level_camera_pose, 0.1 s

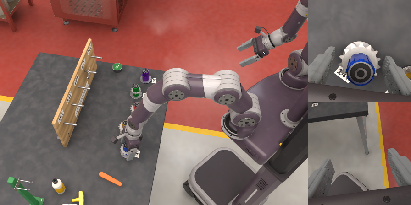R 448 1037 1000, -71 70 4, 7 2 100, 94. L -91 1220 589, -23 97 -10, -34 2 94, 82. Base. Camera 1252, 2 82 57, 100 -3 0
R612759500429570504507502600094 L477805397477597490466502594082 B500500500

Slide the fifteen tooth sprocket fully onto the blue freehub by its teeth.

hold
